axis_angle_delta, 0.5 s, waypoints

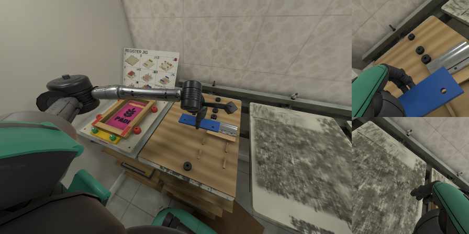R 443 -333 955, 2 -2 -100, 100 -1 2, 96, tips 15 -12 123, 21 106 124, 4 106 125, -13 107 122, -28 104 102. L 459 168 914, 0 0 -100, -99 -13 0, 48, tips 15 -14 125, 24 -77 126, 6 -78 126, -10 -41 57, -22 -41 52. Base. Head 30 38. Camera 119 72 1286, 60 38 -71, 50 -87 -5

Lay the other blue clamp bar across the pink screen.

right position: 0.0 0.0 0.0; thumb: 0.0 0.0 0.0
left position: 0.2 14.0 0.1; rotation: -0.03 -0.22 -0.97 0.5; gripper: 3.4; thumb: 0.2 -3.0 -0.7; index: -0.1 1.6 -0.3; middle: 0.0 1.6 -0.4; ring: -0.1 -0.1 -0.1; little: 0.0 0.0 0.0
base: 0.0 0.0 0.0
head: 0.1 0.0
